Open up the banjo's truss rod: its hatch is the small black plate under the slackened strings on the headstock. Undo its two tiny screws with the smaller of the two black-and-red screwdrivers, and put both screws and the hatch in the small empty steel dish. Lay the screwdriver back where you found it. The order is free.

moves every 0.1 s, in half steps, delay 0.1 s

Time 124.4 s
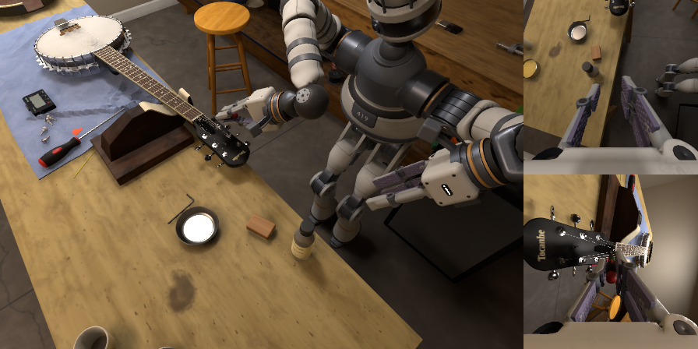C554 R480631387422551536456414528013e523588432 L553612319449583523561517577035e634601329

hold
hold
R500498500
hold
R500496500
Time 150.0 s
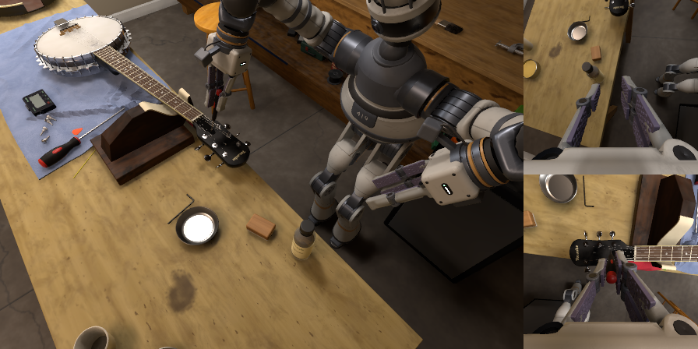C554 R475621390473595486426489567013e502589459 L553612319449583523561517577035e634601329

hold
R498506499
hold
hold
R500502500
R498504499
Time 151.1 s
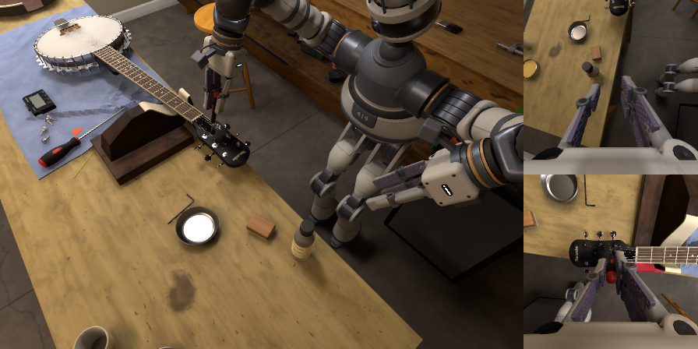C554 R474623390475596485426490566013e500590461 L553612319449583523561517577035e634601329

R504500495
R504502495
R504502495
R504502495
R504500497
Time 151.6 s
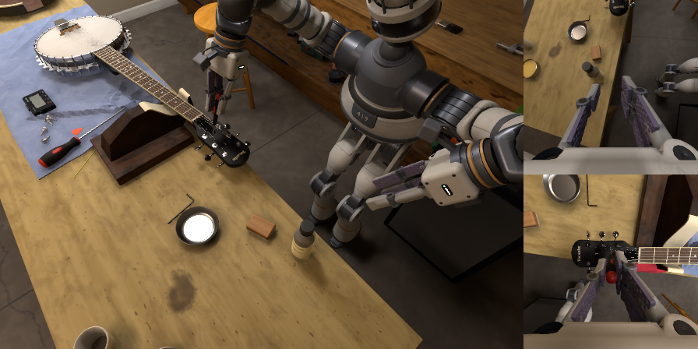C554 R475624389475596485426490566013e501590460 L553612319449583523561517577035e634601329

R504500497
R506502496
R504502495
R504500495
R504500495
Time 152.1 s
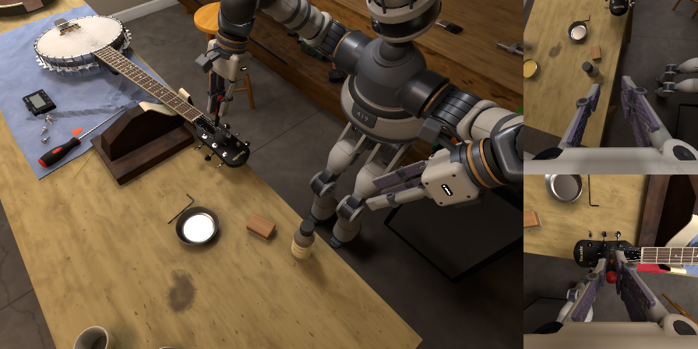C554 R476624388475596485426490566013e501590460 L553612319449583523561517577035e634601329

R504502495
hold
hold
hold
R503500499
R504500497
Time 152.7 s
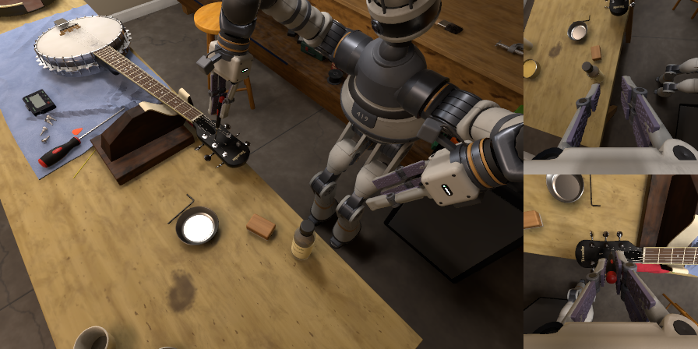C554 R477624387475596485426491566013e501590459 L553612319449583523561517577035e634601329

R504500495
R505502494
R505502494
R507502495
R507502495
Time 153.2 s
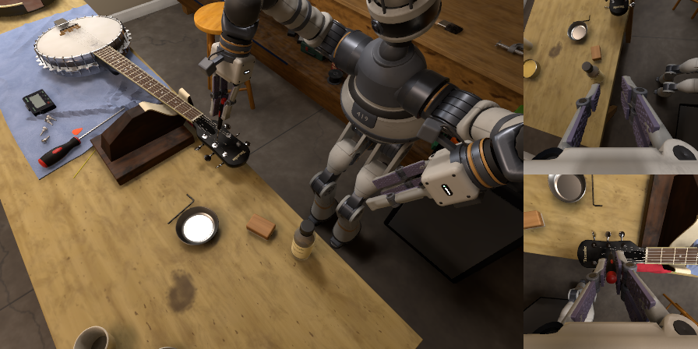C554 R478624386475596485426490566013e502590458 L553612319449583523561517577035e634601329

R507502495
R505502494
R505502494
R505500494
R507500495
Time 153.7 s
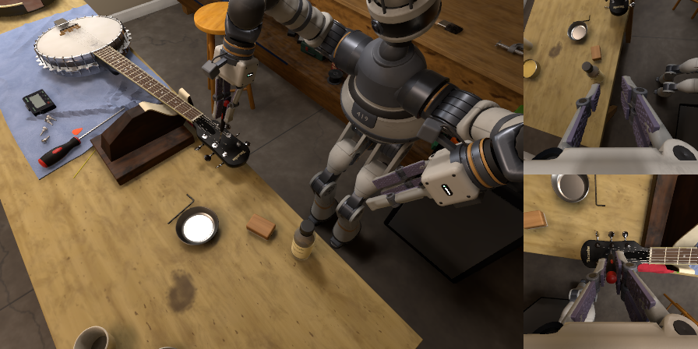C554 R480625384475596485426490566013e502590457 L553612319449583523561517577035e634601329

R507502495
R507502495
R505502494
R505502494
R505502494
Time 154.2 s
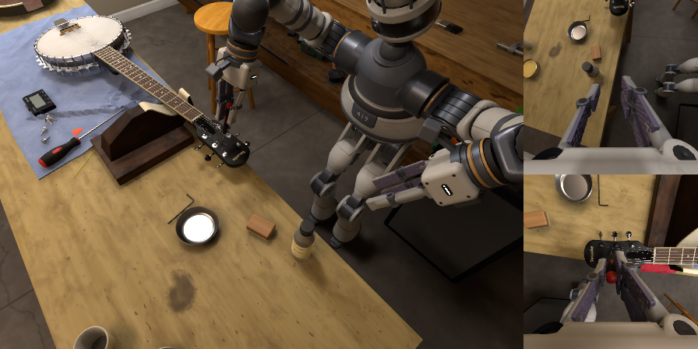C554 R481625383475596485426490566013e503590456 L553612319449583523561517577035e634601329

R507502495
hold
hold
hold
R500496513494500508500
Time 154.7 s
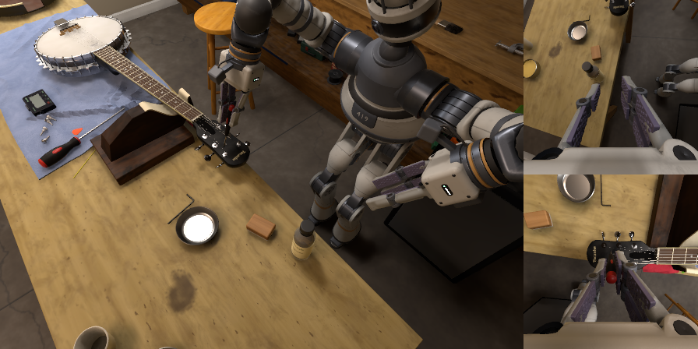C554 R483626382475596485426490566013e504589455 L553612319449583523561517577035e634601329

R500492524490500517500
R501494531486500520500e488492558
R500500529487500518500e488498554
R497504525490498517500e489500550
R498502523490498517500
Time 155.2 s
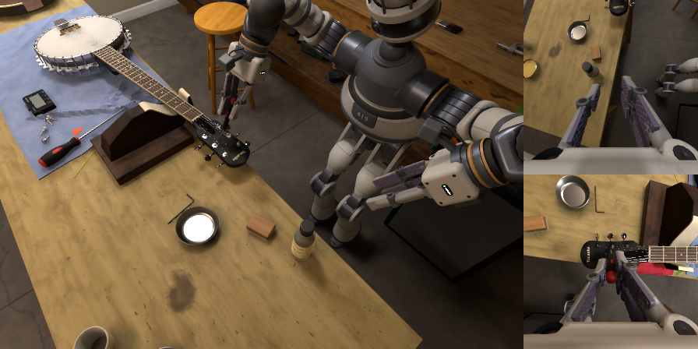C554 R483625387462589477427487567013e501588466 L553612319449583523561517577035e634601329

R501510521487500518500
R503512512488500516500e490510531
R505508504493500510500e490510515
R502504501
hold
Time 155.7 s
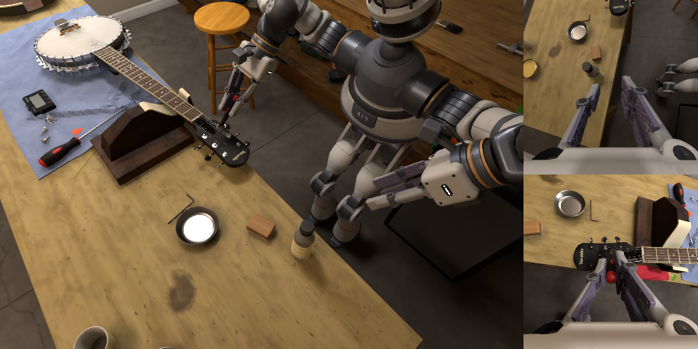C554 R483627391450580468429483568013e499589476 L553612319449583523561517577035e634601329

hold
R496504498
R495508497
R495506496
R500502496
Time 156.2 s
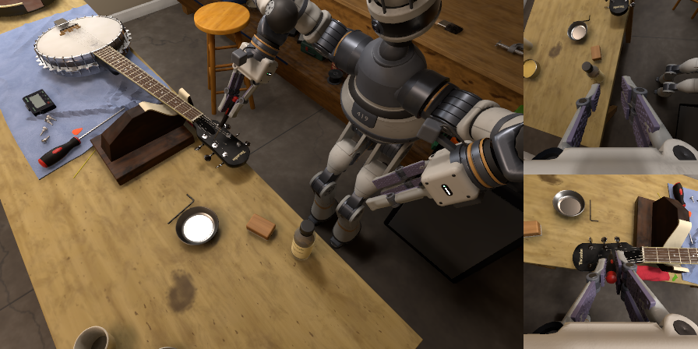C554 R482628391450580468429483568013e499589475 L553612319449583523561517577035e634601329

R503502495
hold
R498496490510502494500
R492490485519504484500
R488488483521506479500
